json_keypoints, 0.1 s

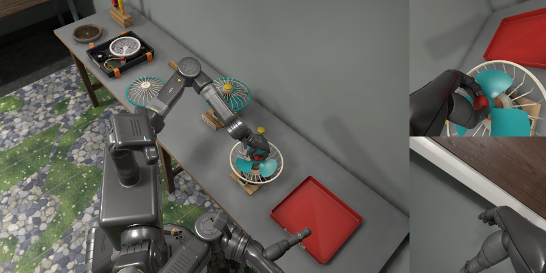R 399 -348 678, 99 3 12, 3 -100 2, 96, tips 15 -12 123, 21 106 124, 4 106 125, -13 107 122, -28 104 102. L 493 219 171, 1 0 -100, -100 5 -1, 22, tips 21 -28 124, 24 -64 125, 6 -64 124, -10 -43 56, -22 -42 51. Base. Camera 155 -478 1298, 9 59 -80, 99 -13 1
{"right": {"points": [280.1, -351.8, 662.9, 397.3, -289.8, 676.1, 400.9, -405.7, 678.9], "thumb": [14.9, -12.1, 123.1], "index": [21.1, 105.6, 124.2], "middle": [3.9, 106.3, 125.3], "ring": [-12.5, 106.7, 121.6], "little": [-28.1, 104.4, 102.2]}, "left": {"points": [491.9, 219.6, 290.8, 471.9, 220.4, 170.6, 513.7, 218.1, 171.0], "thumb": [21.1, -27.6, 123.9], "index": [24.2, -64.5, 125.3], "middle": [5.9, -64.4, 124.5], "ring": [-10.1, -43.4, 55.8], "little": [-21.8, -41.8, 50.8]}, "base": [0.0, 0.0, 0.000]}

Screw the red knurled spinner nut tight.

{"right": {"points": [280.0, -352.1, 662.6, 397.2, -290.1, 675.9, 400.8, -406.0, 678.8], "thumb": [14.9, -12.0, 123.1]}, "left": {"points": [491.9, 219.4, 291.0, 479.5, 220.6, 170.9, 506.1, 217.5, 171.1], "thumb": [11.6, -54.5, 113.9], "index": [21.8, -50.0, 120.1], "middle": [5.9, -54.2, 120.4], "ring": [-10.2, -43.7, 55.6], "little": [-21.4, -41.8, 50.8]}, "base": [-0.1, 0.1, 0.000]}
